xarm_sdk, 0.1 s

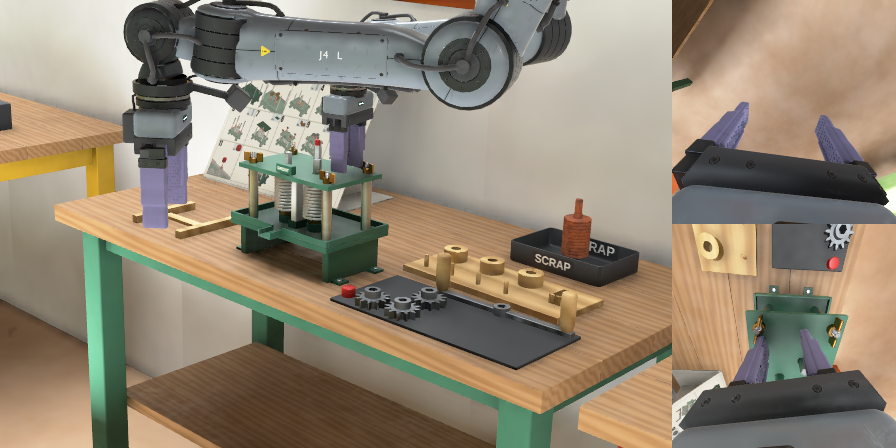R 363 -495 197, 0 0 -100, 44 90 0, 45. L 536 140 293, 0 0 -100, 0 100 0, 94. Camera 230 1414 673, 7 -95 -29, -100 -8 2
right.set_servo_cartesian([362.9, -494.7, 197.5, -179.9, -0.2, 153.7])
right.set_gripper_position(410)
left.set_servo_cartesian([536.2, 139.6, 293.0, 180.0, 0.0, 180.0])
left.set_gripper_position(850)

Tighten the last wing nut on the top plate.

right.set_servo_cartesian([341.0, -501.9, 197.5, -179.8, 0.1, 153.7])
right.set_gripper_position(416)
left.set_servo_cartesian([536.2, 138.8, 293.0, 180.0, 0.0, 180.0])
